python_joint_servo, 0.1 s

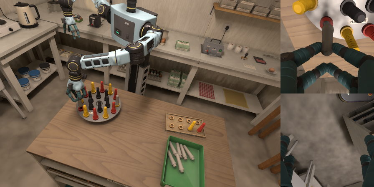R joints 28 120 -25 135 114 -76 -61, 310 -360 267, 0 0 -100, 0 100 0, 112, tips 19 -66 131, 19 66 131, -19 66 131, -19 -66 131. L joints 91 20 -103 63 -92 74 152, 619 139 153, 17 6 -98, -32 95 0, 9, tips 18 12 129, 19 -13 130, -19 -5 126, -19 4 126. Torso joints 797. Base. Camera 892 738 829, -60 -39 -70, -64 76 13
right.servo_j([0.487, 2.097, -0.429, 2.359, 1.984, -1.329, -1.071])
right.gripper.move(0.112)
right.move_thumb(0.019, -0.066, 0.131)
right.move_index(0.019, 0.066, 0.131)
right.move_middle(-0.019, 0.066, 0.131)
right.move_ring(-0.019, -0.066, 0.131)
left.servo_j([1.596, 0.353, -1.806, 1.092, -1.605, 1.291, 2.660])
left.gripper.move(0.009)
left.move_thumb(0.018, 0.012, 0.129)
left.move_index(0.019, -0.013, 0.130)
left.move_middle(-0.019, -0.005, 0.126)
left.move_ring(-0.019, 0.004, 0.126)
torso.move(0.797)
base.move(0.000, 0.000, 0.000)

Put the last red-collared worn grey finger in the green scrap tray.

right.servo_j([0.485, 2.096, -0.427, 2.359, 1.984, -1.329, -1.069])
left.servo_j([1.696, 0.454, -1.770, 1.183, -1.566, 1.389, 2.630])
left.gripper.move(0.000)
left.move_thumb(0.018, -0.021, 0.105)
left.move_index(0.019, 0.034, 0.085)
left.move_middle(-0.019, 0.033, 0.088)
left.move_ring(-0.019, -0.033, 0.089)
